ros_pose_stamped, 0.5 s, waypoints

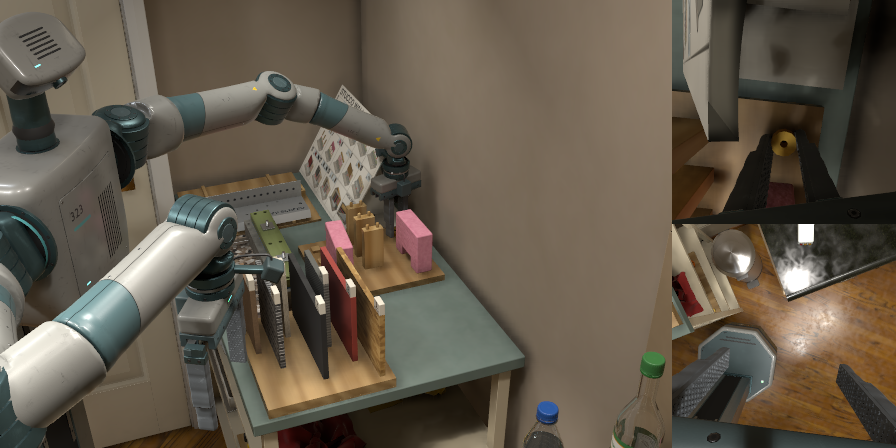R 439 -281 380, 0 0 -100, 0 -100 0, 128. L 550 743 34, 0 1 -100, 72 69 0, 28. Base. Camera 785 -1100 1146, -18 84 -51, 98 19 -4
right_pose: {position: {x: 0.4391, y: -0.2814, z: 0.3797}, orientation: {x: 1.000, y: 0.000, z: -0.001, w: 0.000}}
right_gripper: {position: 0.1280}
left_pose: {position: {x: 0.5495, y: 0.7425, z: 0.0338}, orientation: {x: -0.391, y: -0.920, z: -0.003, w: 0.004}}
left_gripper: {position: 0.0276}
base: {forward: 0.0000, left: 0.0000, turn_left: 0.000}

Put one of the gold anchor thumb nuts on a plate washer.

left_pose: {position: {x: 0.5475, y: 0.7353, z: 0.1043}, orientation: {x: -0.391, y: -0.920, z: -0.004, w: 0.003}}
left_gripper: {position: 0.0177}
base: {forward: -0.0001, left: 0.0001, turn_left: 0.000}
